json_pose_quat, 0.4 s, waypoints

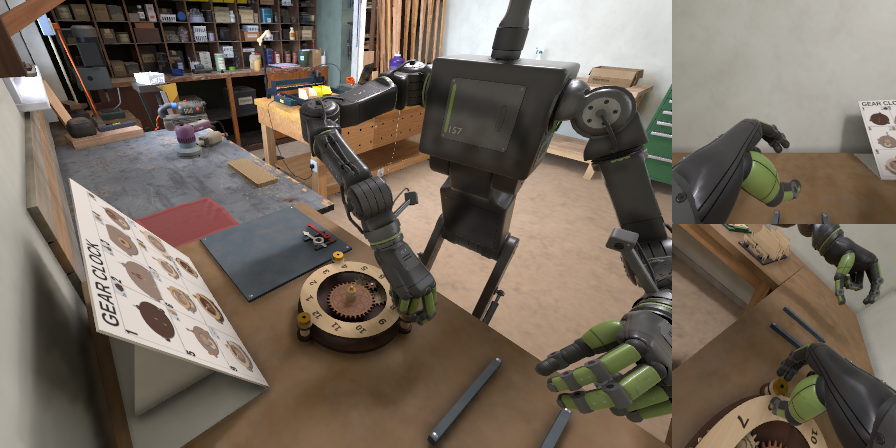R 485 85 910, -1 -1 -100, 11 99 -1, 31, tips 15 24 124, 24 70 125, 7 70 125, -10 40 66, -21 39 60. L 566 308 1029, 60 -55 -58, -78 -24 -58, 50, tips 15 -15 124, 23 -79 126, 6 -79 125, -10 -41 66, -21 -39 59. Base. Camera 886 252 1362, -63 -55 -54, -67 74 2
{"right": {"position": [0.485, 0.085, 0.910], "rotation": [0.004, -0.057, -0.998, 0.004], "gripper": 0.031, "thumb": [0.015, 0.024, 0.124], "index": [0.024, 0.070, 0.125], "middle": [0.007, 0.070, 0.125], "ring": [-0.010, 0.040, 0.066], "little": [-0.021, 0.039, 0.060]}, "left": {"position": [0.566, 0.308, 1.029], "rotation": [0.008, -0.640, 0.618, -0.457], "gripper": 0.050, "thumb": [0.015, -0.015, 0.124], "index": [0.023, -0.079, 0.126], "middle": [0.006, -0.079, 0.125], "ring": [-0.010, -0.041, 0.066], "little": [-0.021, -0.039, 0.059]}, "base": [0.000, 0.000, 0.000]}

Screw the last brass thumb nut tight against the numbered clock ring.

{"right": {"position": [0.486, 0.086, 0.911], "rotation": [0.003, 0.236, -0.972, 0.002], "gripper": 0.022, "thumb": [0.015, 0.029, 0.124], "index": [0.024, 0.067, 0.125], "middle": [0.007, 0.065, 0.125]}, "left": {"index": [0.023, -0.079, 0.125], "little": [-0.021, -0.039, 0.060]}}
